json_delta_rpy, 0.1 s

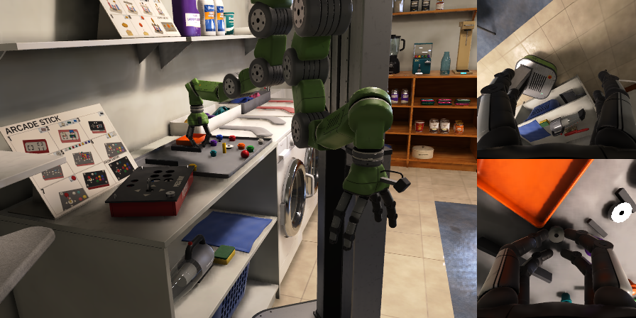R 295 -634 18, 0 0 -100, -100 -8 0, 21, tips 18 -18 146, 18 19 146, -18 14 145, -18 -14 145. L 85 438 76, 0 0 -100, 92 39 0, 126, tips 18 74 147, 18 -74 147, -18 -74 147, -18 74 147. Base. Camera 498 1123 477, -20 -93 -29, -97 23 -5

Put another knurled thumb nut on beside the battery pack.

{"right": {"position": {"x": 0.6, "y": 1.3, "z": 2.8}, "rotation": {"roll": 0.1, "pitch": 0.0, "yaw": 0.5}, "grip": 0.04, "thumb": {"thumb_x": 0.0, "thumb_y": 1.0, "thumb_z": 0.1}}}
